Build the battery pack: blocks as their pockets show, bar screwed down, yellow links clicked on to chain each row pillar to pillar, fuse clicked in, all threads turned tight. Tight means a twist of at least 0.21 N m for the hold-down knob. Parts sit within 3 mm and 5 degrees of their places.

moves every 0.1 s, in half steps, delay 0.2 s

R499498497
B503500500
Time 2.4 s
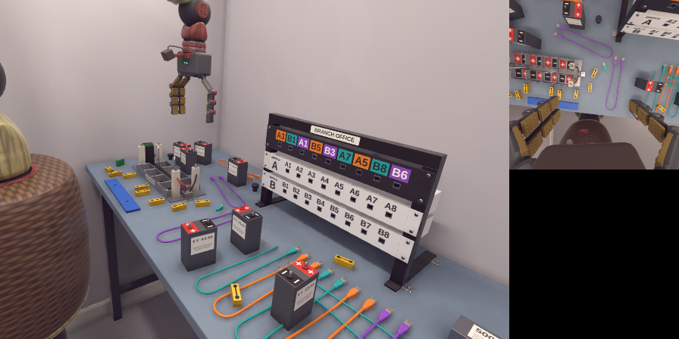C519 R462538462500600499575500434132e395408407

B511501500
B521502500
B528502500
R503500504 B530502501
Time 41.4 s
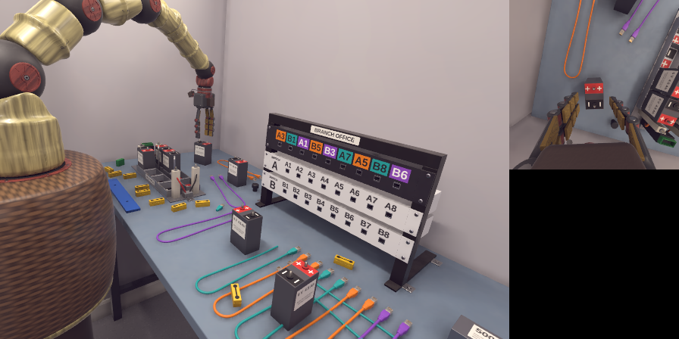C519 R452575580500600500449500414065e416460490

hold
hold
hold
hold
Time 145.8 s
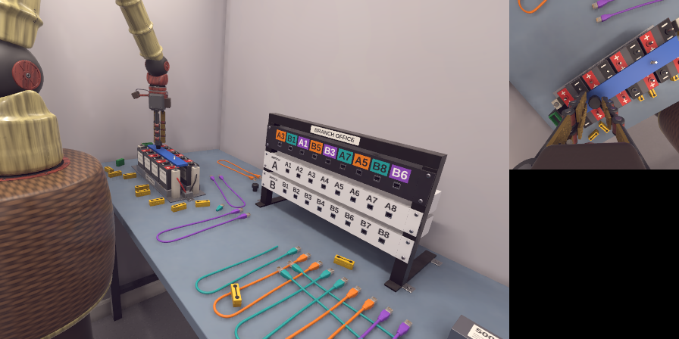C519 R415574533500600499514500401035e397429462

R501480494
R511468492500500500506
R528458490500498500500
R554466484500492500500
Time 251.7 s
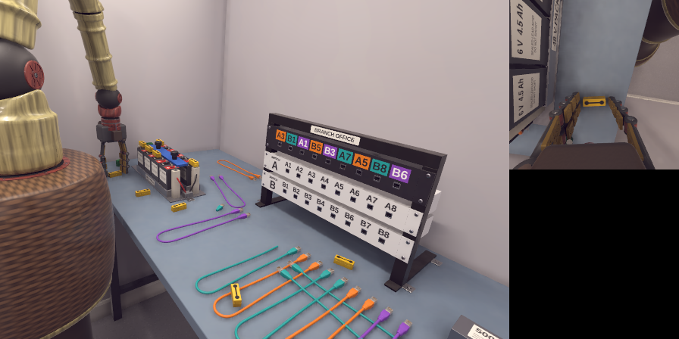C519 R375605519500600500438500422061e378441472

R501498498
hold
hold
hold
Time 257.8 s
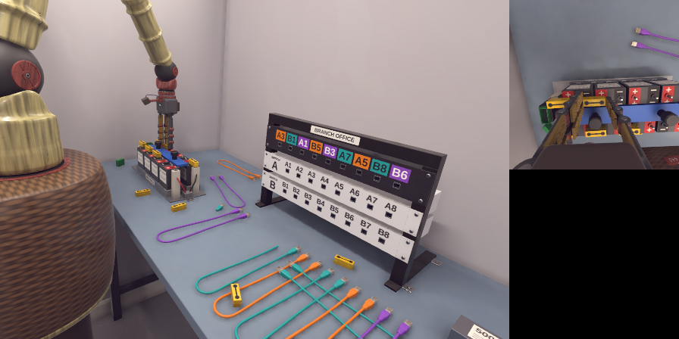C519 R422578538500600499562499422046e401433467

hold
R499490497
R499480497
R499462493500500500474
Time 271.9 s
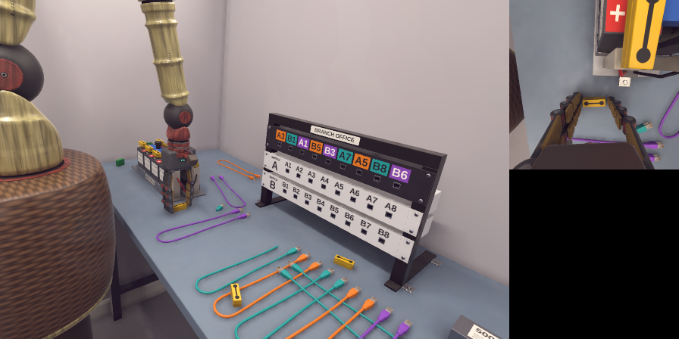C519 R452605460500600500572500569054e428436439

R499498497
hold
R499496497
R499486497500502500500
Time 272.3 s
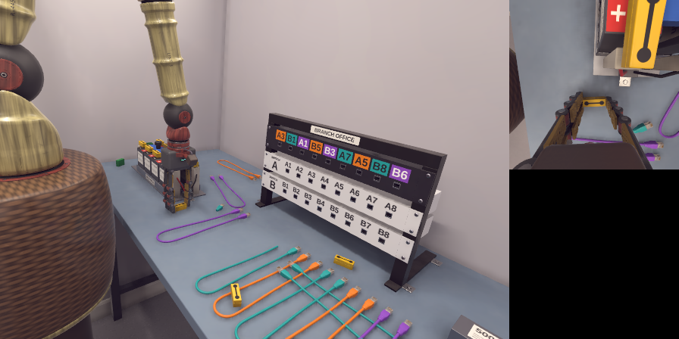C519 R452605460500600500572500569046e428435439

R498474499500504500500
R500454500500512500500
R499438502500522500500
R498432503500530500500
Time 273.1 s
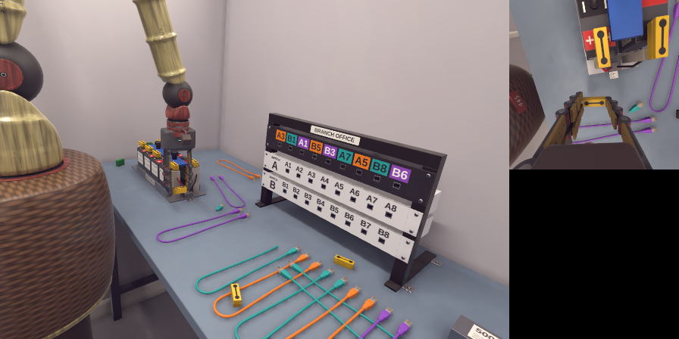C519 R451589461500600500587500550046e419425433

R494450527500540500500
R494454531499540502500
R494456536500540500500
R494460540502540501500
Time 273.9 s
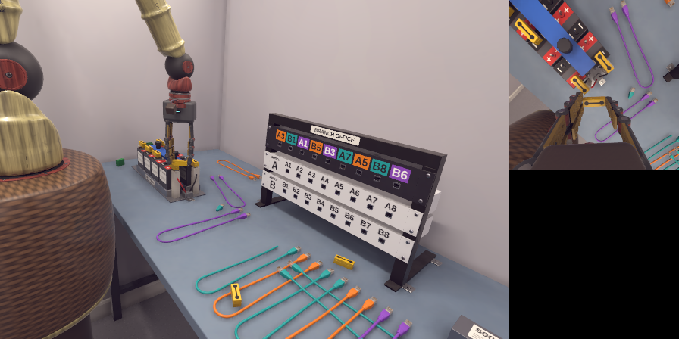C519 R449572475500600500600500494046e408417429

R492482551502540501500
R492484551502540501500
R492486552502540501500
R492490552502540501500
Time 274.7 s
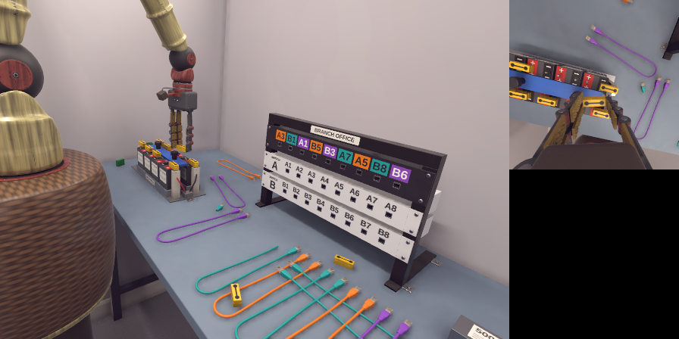C519 R446566498500600500581499441046e407419438

R493526542502526501500
R495532525502516501500
R499524511503508499500
R501514498
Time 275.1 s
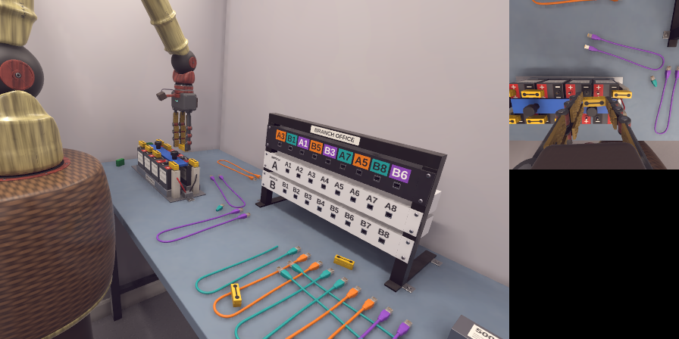C519 R445570508500600499566499425046e408422446

R500504496
R500500496500500500500
hold
hold
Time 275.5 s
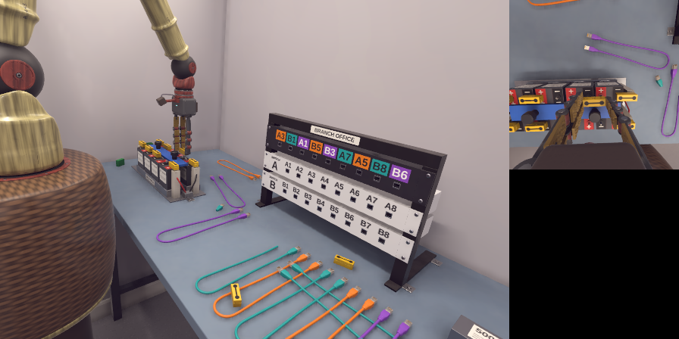C519 R445573509500600500564500423046e410424448

hold
hold
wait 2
R500496496
hold
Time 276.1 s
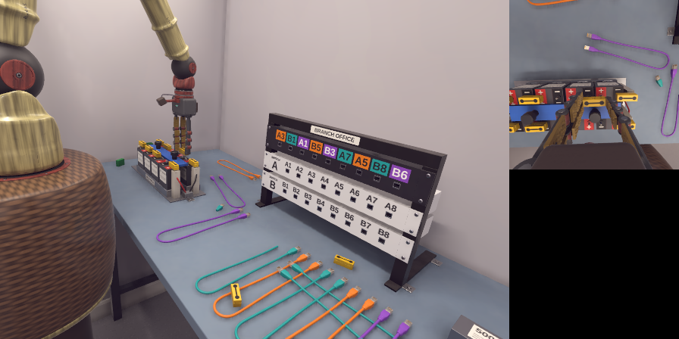C519 R445573509500600500564500423046e410424449

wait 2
R500504496
R502512497
R501520498
R501522498
R499522497
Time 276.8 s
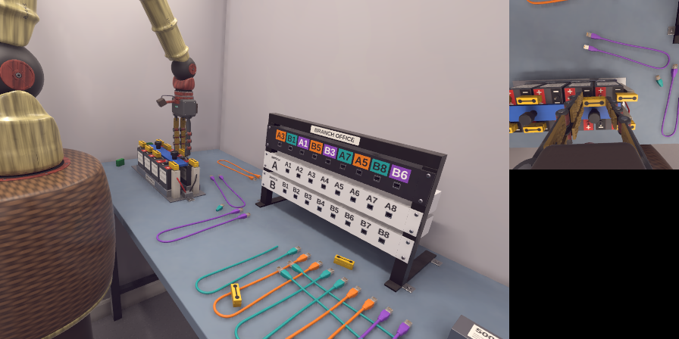C519 R445575508500600500564500423046e410425449

R499520497
R500520496
R500524496
R500526496
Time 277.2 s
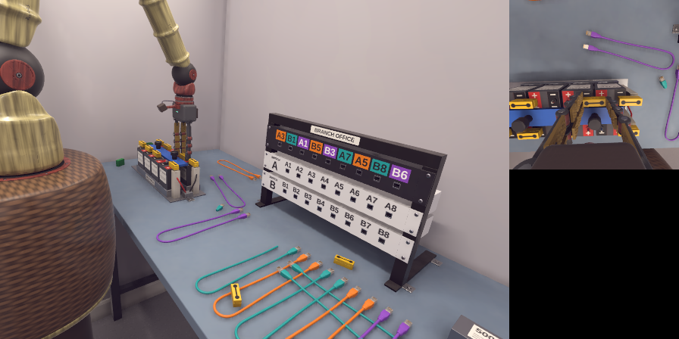C519 R445578509500600499564499423046e411427452

R500524496
R500518496
R498510495
R498500495
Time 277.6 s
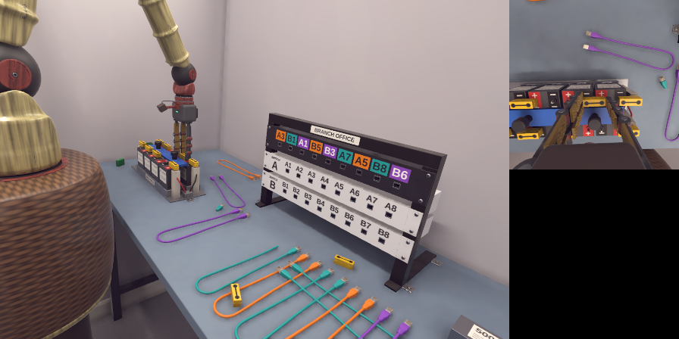C519 R445578509501600500564500423046e412428452

R498494495
R498492495
hold
hold
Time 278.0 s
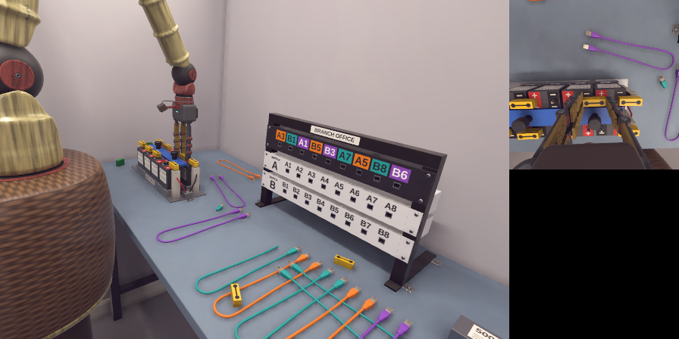C519 R445578509501600500564499423046e411427451

R500492496499500502510
R500492496499500502509
hold
hold
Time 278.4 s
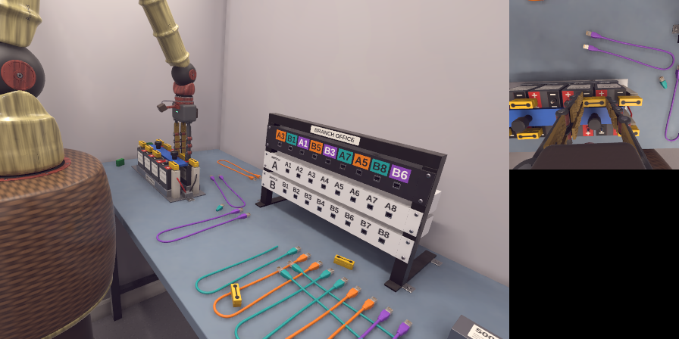C519 R445578509500600500564499423046e411427451

hold
hold
R501492498
R501482498
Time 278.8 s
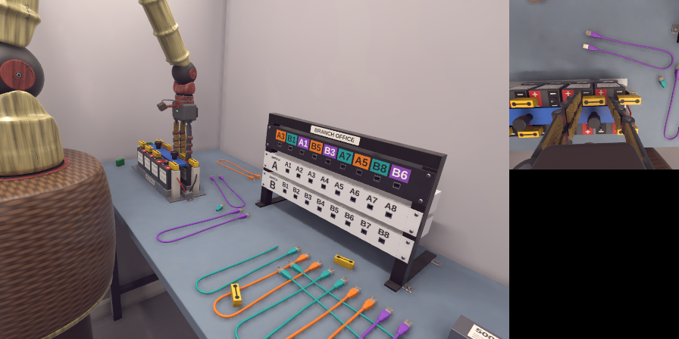C519 R445577508500600500564500423055e411427451

R507466492500500500505
R515450481
R536450463503498499500
R562470443503498499500
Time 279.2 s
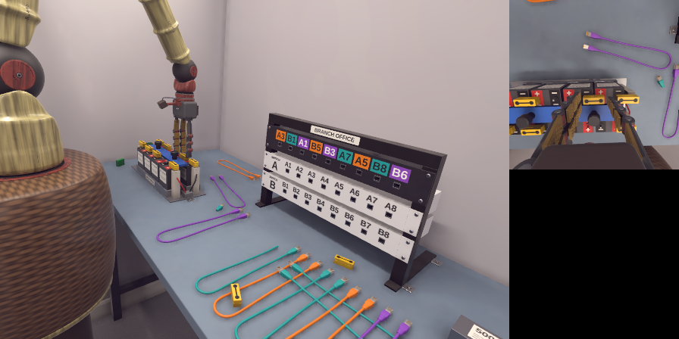C519 R445575508500600499564499423055e411425449

R581496428504496497500
R590510424504494497500
R589514421505494496500
R587514422506494494500
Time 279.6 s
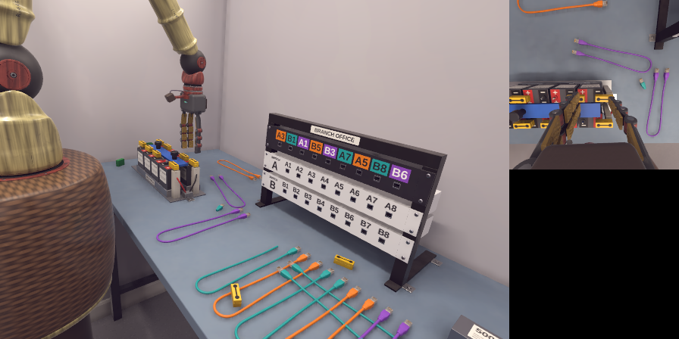C519 R456569498501600502565501424060e413422441

R586514419504492493500
R588514420504492493500
R589514421506494494500
R588516423506494494500
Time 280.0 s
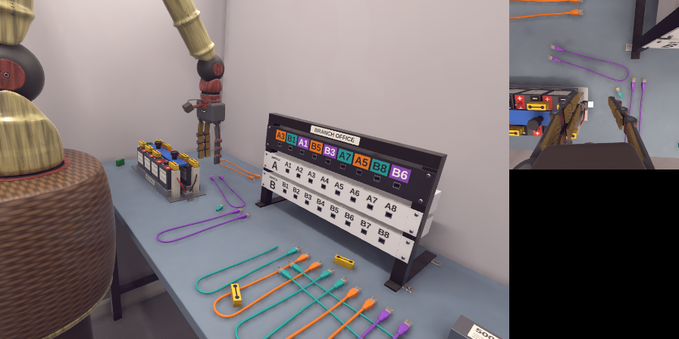C519 R474572483503600506569502428060e421422434

R587516422504492493500
R587514422504492493500
R587514422504494493500
R587514422504494493500
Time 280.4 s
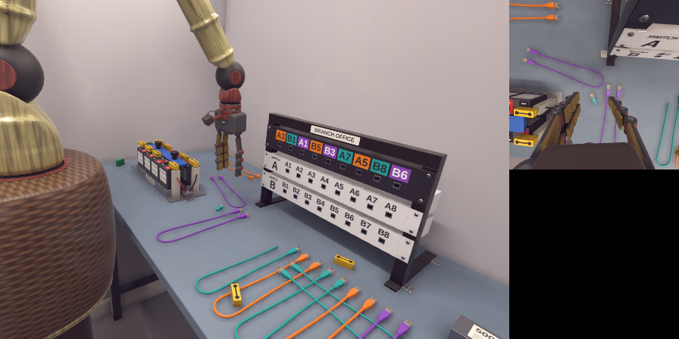C519 R492575468505599510573503431060e430425427

R587516422504494493500
R586514424506492494500
R586514424506492494500
R586514424504494493500
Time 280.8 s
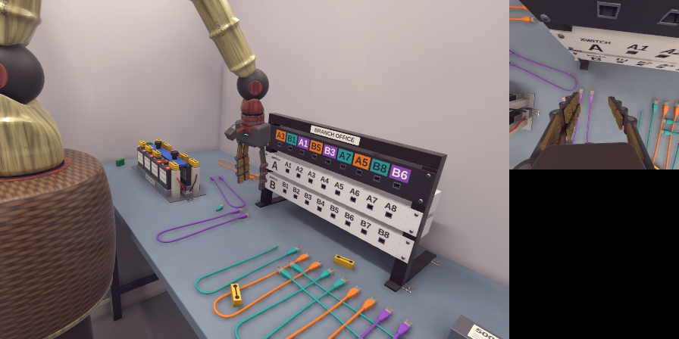C519 R510579452508599514576503435060e440430420

R586514424504494493500
R585514426504494493500
R583512425504494493500
R583512425505494491500
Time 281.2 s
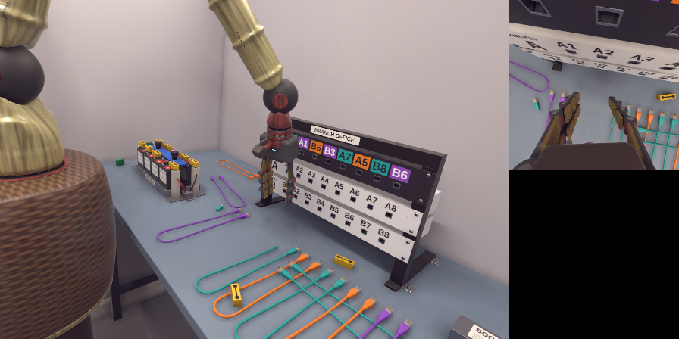C519 R528582436510598519579503439060e451437411

R583512425505494491500
R586514424504494493500
R586512424504494493500
R583514425504494493500
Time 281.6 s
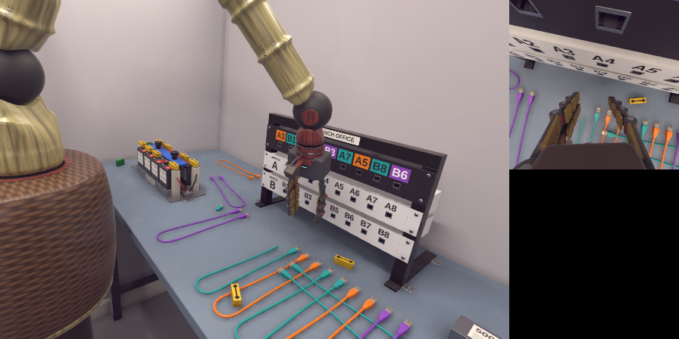C519 R546586421513596523582502443060e461446402

R573520435
R555532450500498496500
R533536470
R513530484
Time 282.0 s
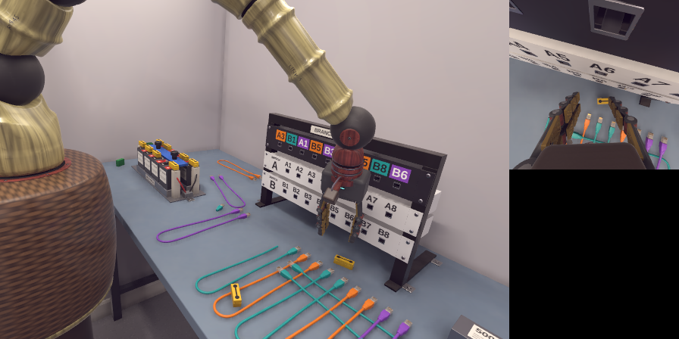C519 R563590406515595526585502447060e471458393

R502518497
R497508501
R496502503
R497500501
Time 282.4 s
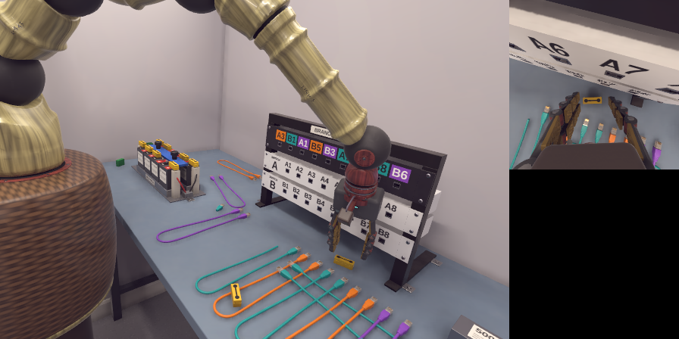C519 R568597402516595526585501447060e475465391

hold
hold
hold
hold
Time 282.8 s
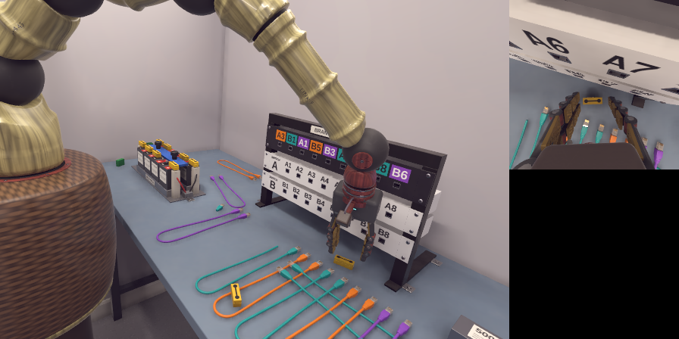C519 R568598402516595526585500447060e475465391

hold
R495494502
R494494503
hold
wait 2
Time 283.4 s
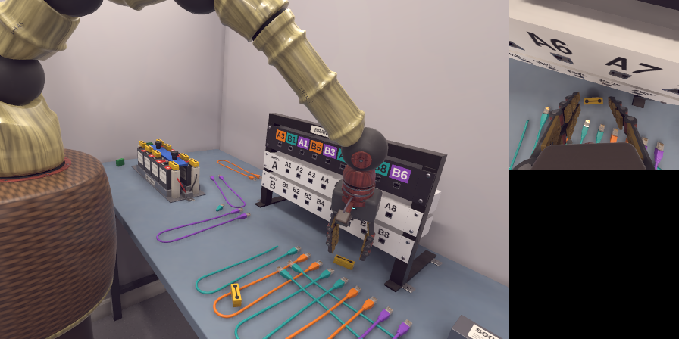C519 R568598402516595526585500447060e475465391

R496504500
R494514499
R494526499
R494530499
R496526500
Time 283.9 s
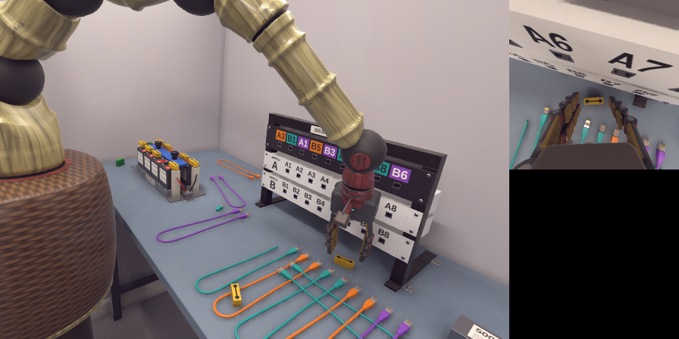C519 R568599402516595526585500447060e475466391

R497514501
R498504499
hold
hold
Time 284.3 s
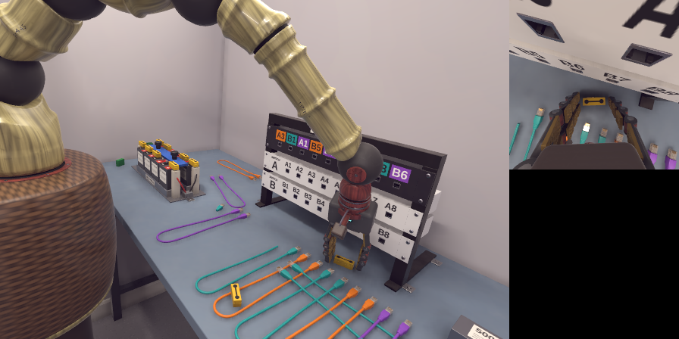C519 R567605402516595526585500447060e477470391

R497496501501500498473
hold
hold
hold
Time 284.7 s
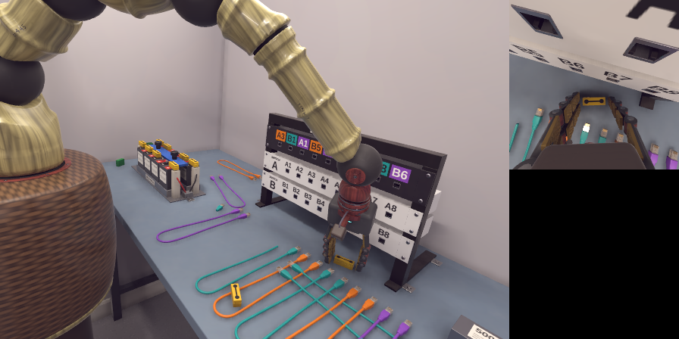C519 R567605402516595526585500447060e477470391

hold
hold
hold
hold
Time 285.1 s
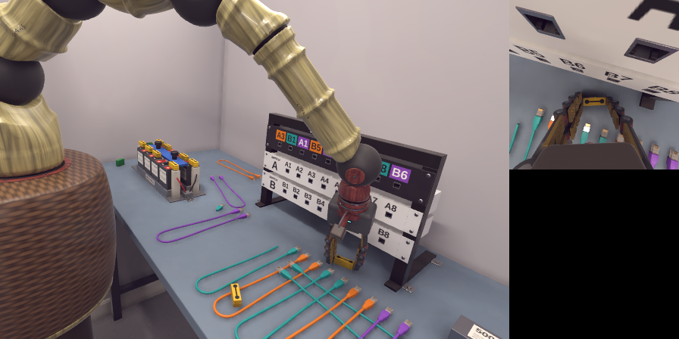C519 R567605402516595527585500447047e477470391

hold
hold
hold
R496486500
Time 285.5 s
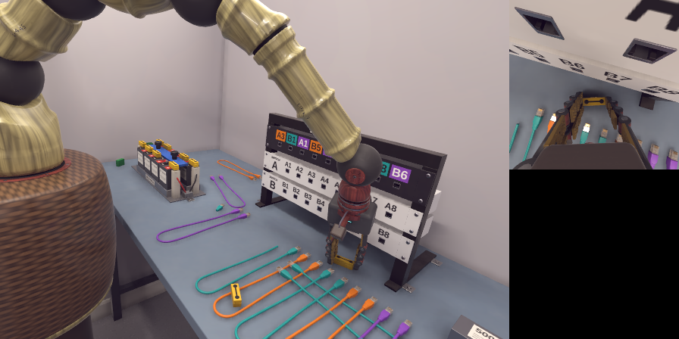C519 R567605402516595527585500447046e477470391

R492474502
R480452512500502500500
R461440524
R436444542500502500500
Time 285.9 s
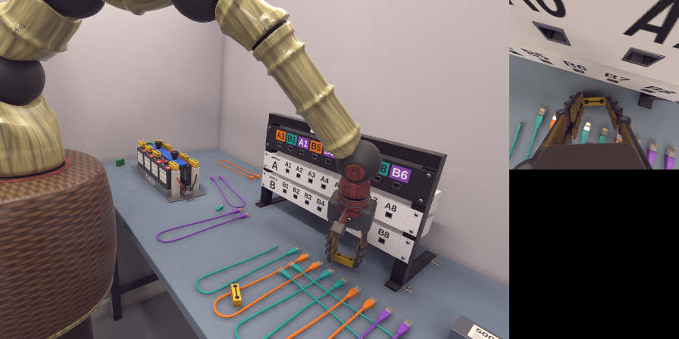C519 R567603402517595527585500447046e476468391

R413460557499504502500
R402472565499506502500
R401474567499506502500
R402474565502506501500
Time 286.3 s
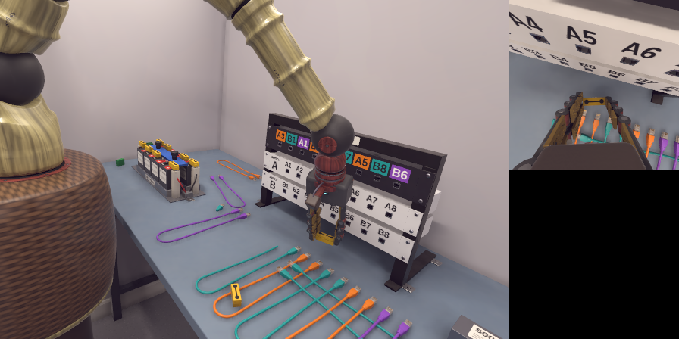C519 R553593412518595525583499444046e467455396

R402474565502506501500
R401474564501506503500
R401474567501506503500
R401472567502506501500
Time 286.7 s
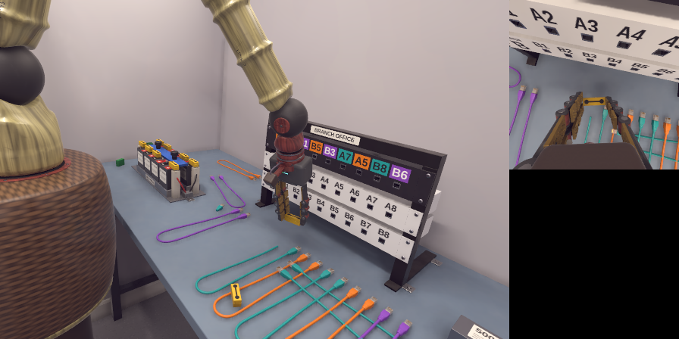C519 R533588425519595524580499440046e454443403

R401474567502506501500
R402474565502506501500
R402474565501506503500
R402474565501506503500
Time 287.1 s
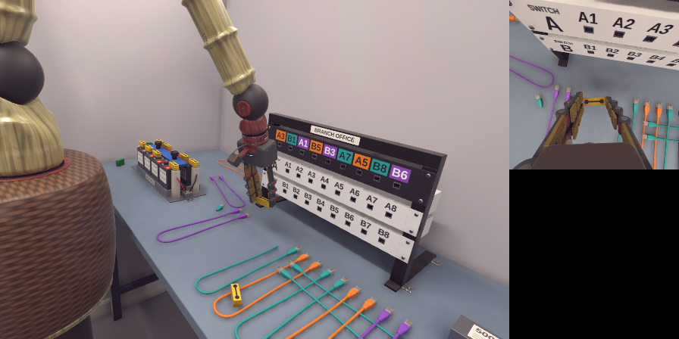C519 R514584439521595523577499437046e440434410

R402474565501506503500
R401474567502506501500
R401474567502506501500
R400474566502506501500
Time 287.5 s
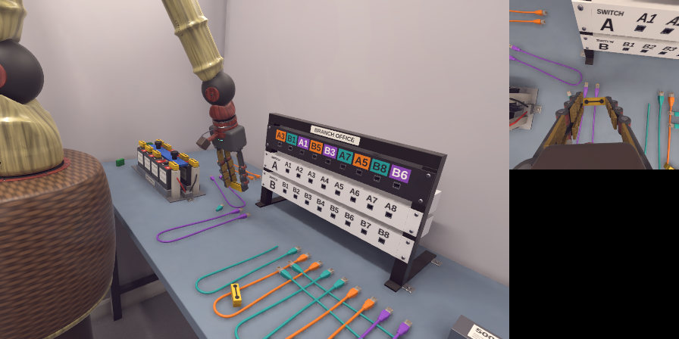C519 R494579452521595522574499433046e427426416

R405474564501506503500
R410476560501506503500
R416478556501504503500
R435482544502504501500
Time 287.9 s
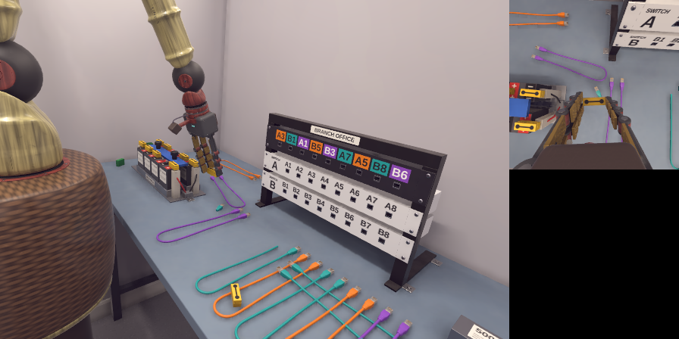C519 R474574465523595521571499429046e416418421

R461486529
R480490516
R484490512
R483492509
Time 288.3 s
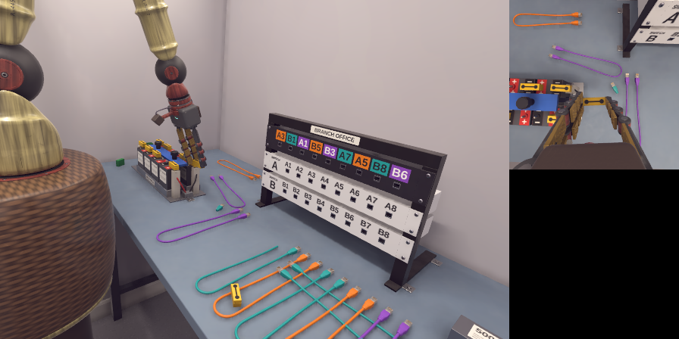C519 R463571473523595521569499427046e413411428

R483494509500502500500
R483496511
R483496511
R483492511
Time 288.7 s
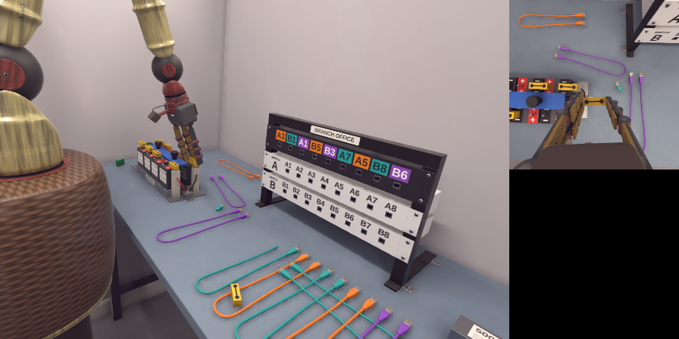C519 R459570475523595521568500427046e413409430

R483492511500502500500
R483492511
R479490513
R469488519497502501500e481496510
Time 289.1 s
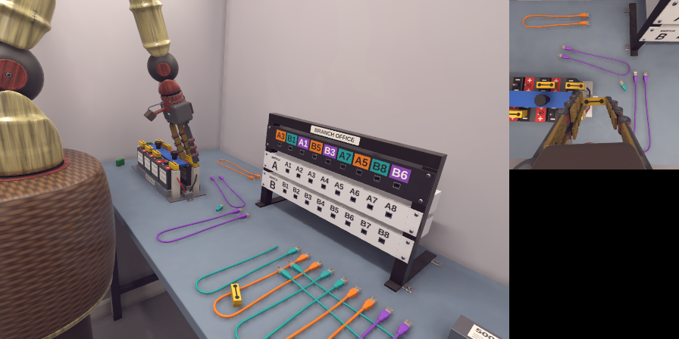C519 R456570478523595522568501426046e412408432

R462484527e467500502
R450484529499504502500
R437464539502504501500
R408468550501504503500
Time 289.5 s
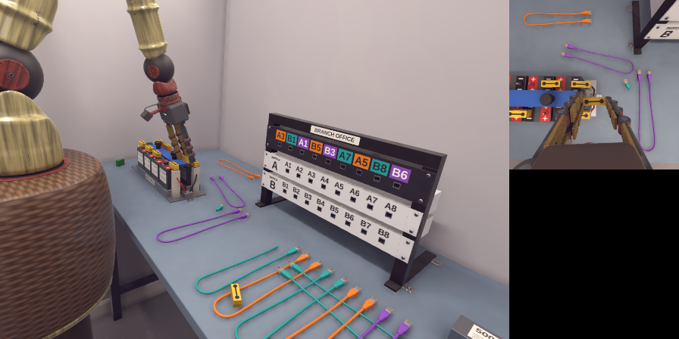C519 R453570481524595521567499426046e411408435

R387470568501504503500
R388490566500504504500
R415522551
R456542526
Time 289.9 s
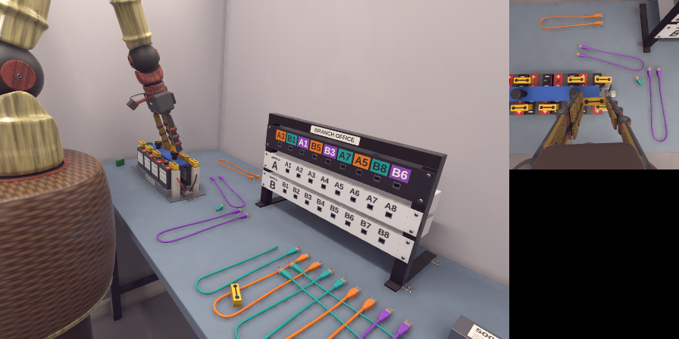C519 R437564491525595520565499424046e400406434

R486538508
R499524497
R499512493
R497504496
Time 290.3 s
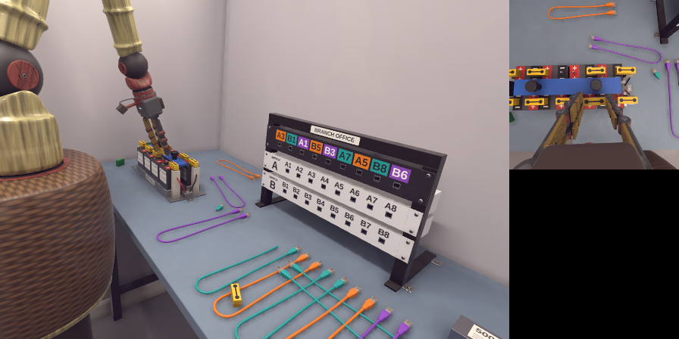C519 R429572497523595519565500424046e398409443

hold
hold
hold
hold
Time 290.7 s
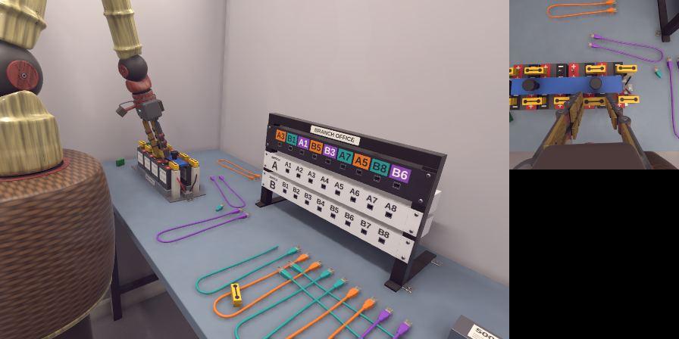C519 R429573496523595520565500424046e398410444

hold
R501498494
R504500493
R504500493
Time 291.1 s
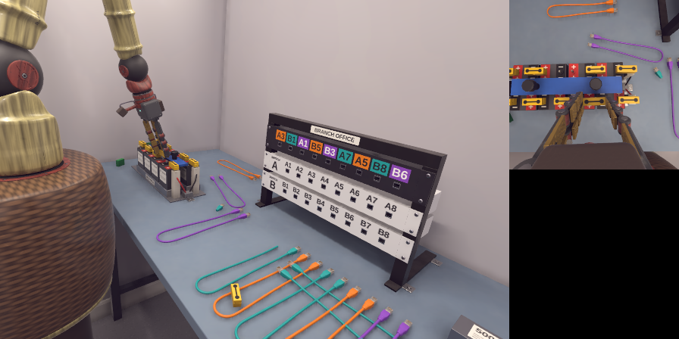C519 R429573496523595520565500424046e398410444

hold
hold
hold
R500506496498500499500
R500512496
